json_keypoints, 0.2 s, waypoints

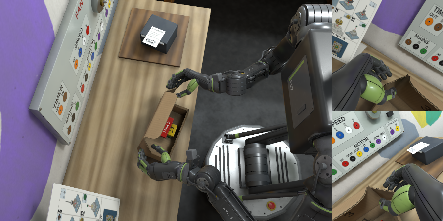R 449 -107 934, 78 40 -48, 46 -89 1, 25, tips 15 26 124, 21 67 126, 4 67 125, -13 68 121, -28 69 109. L 522 114 933, 45 -77 -46, -86 -51 0, 26, tips 15 -27 124, 21 -67 125, 4 -68 125, -12 -67 121, -28 -69 109. Base. Camera 461 416 1973, 1 -39 -92, -100 -3 1
{"right": {"points": [355.4, -155.6, 991.9, 438.3, -87.2, 933.9, 459.2, -127.2, 934.3], "thumb": [14.9, 26.4, 124.1], "index": [20.8, 66.7, 125.5], "middle": [4.4, 66.5, 125.4], "ring": [-12.5, 67.6, 121.2], "little": [-27.7, 68.8, 109.4]}, "left": {"points": [468.2, 206.3, 988.3, 502.4, 102.8, 933.3, 541.9, 126.0, 933.1], "thumb": [15.0, -26.8, 124.3], "index": [21.1, -67.4, 125.3], "middle": [3.9, -67.7, 125.0], "ring": [-12.2, -67.4, 121.4], "little": [-27.8, -68.8, 109.0]}, "base": [0.0, 0.0, 0.000]}

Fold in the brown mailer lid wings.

{"right": {"points": [355.9, -154.0, 992.8, 439.8, -88.9, 934.0, 457.4, -122.5, 934.0], "thumb": [14.8, 29.4, 124.1], "index": [20.8, 60.7, 125.5], "middle": [4.4, 61.5, 125.4], "ring": [-12.6, 63.6, 121.2], "little": [-27.7, 62.8, 109.4]}, "left": {"points": [466.3, 204.4, 988.8, 503.7, 103.2, 932.9, 536.7, 122.6, 932.9], "thumb": [15.0, -30.8, 124.3], "index": [21.1, -62.4, 125.2], "middle": [3.9, -63.7, 125.0], "ring": [-12.2, -62.4, 121.4], "little": [-27.8, -63.8, 109.0]}}
